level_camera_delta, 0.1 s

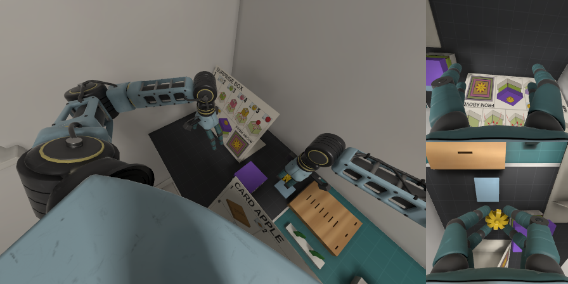R 287 539 182, 0 100 1, -82 1 -57, 20, tips 19 -18 130, 19 18 130, -19 18 130, -19 -18 130. L -23 474 343, 0 100 0, -63 0 78, 112, tips 19 66 131, 19 -66 131, -19 -66 131, -19 66 131. Base. Camera 665, 0 84 54, 100 0 0

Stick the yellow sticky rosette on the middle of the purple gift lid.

R432485511499498500485t500502500i500495499m500496499r500506499 L500500501t500500500i500500500m500500500r500500500 B500500500
